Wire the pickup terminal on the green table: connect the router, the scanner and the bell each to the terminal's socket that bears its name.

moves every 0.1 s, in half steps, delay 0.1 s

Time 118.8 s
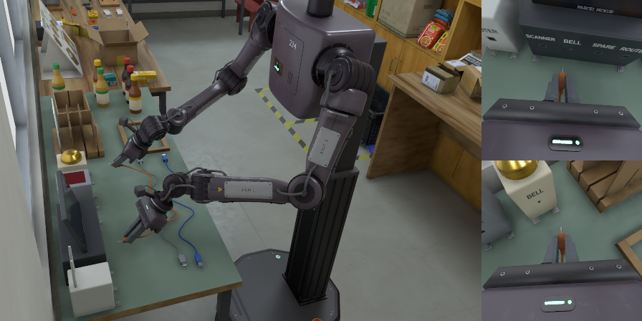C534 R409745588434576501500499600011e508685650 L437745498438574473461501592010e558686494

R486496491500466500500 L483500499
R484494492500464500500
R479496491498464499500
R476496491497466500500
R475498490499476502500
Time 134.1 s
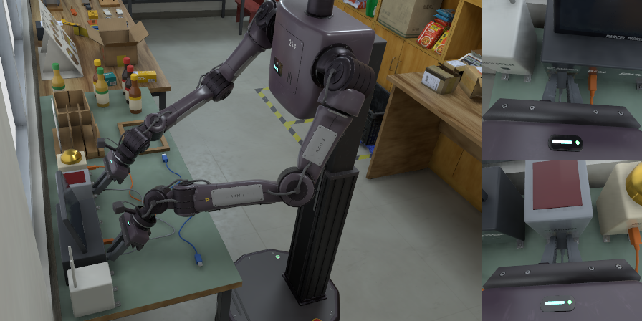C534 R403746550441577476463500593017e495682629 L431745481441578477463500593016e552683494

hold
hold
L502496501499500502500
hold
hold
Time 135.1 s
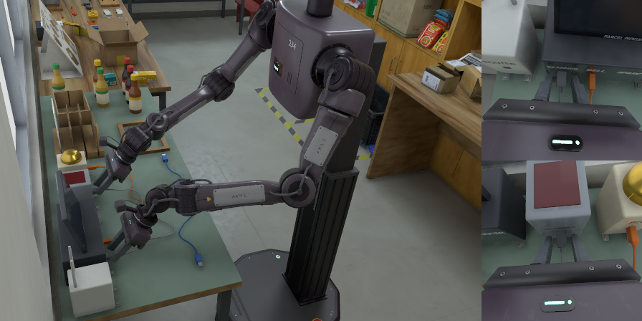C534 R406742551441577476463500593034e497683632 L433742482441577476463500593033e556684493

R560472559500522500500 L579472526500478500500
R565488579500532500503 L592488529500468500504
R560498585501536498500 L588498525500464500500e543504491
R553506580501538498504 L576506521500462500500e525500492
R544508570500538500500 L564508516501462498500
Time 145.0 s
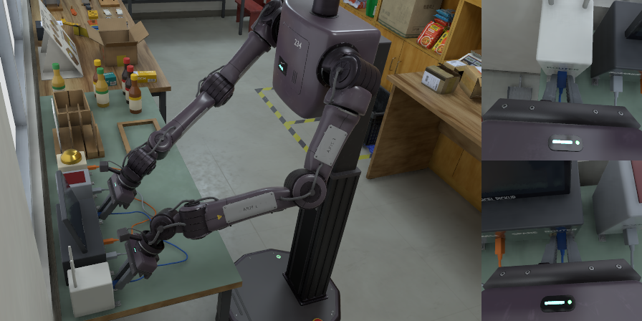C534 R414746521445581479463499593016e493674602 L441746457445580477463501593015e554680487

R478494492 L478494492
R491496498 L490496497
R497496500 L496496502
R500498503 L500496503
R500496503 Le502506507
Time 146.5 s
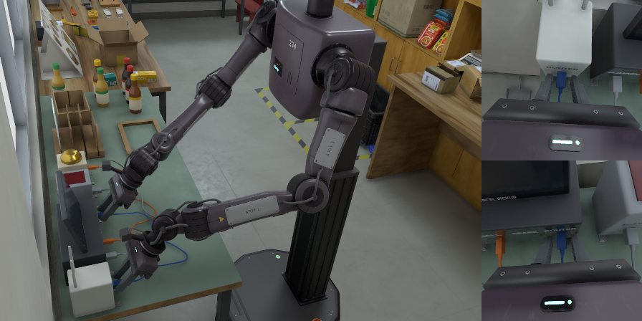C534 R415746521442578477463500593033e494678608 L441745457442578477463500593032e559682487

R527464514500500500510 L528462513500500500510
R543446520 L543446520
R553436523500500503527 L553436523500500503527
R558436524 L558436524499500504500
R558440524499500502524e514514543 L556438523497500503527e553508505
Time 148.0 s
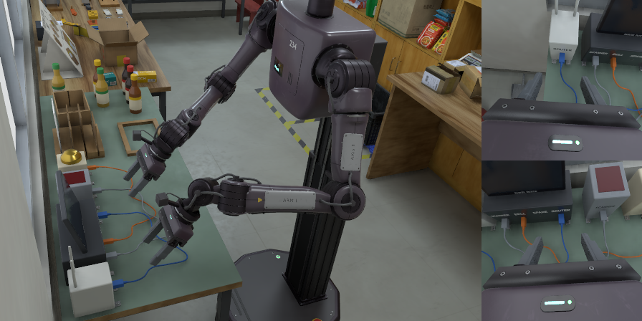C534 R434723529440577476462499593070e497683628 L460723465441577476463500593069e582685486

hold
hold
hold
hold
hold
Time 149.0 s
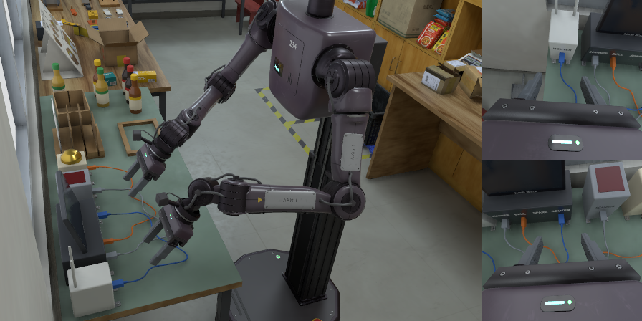C534 R434723529440577476462499593070e497683628 L461723465441577476463500593069e582685486

done
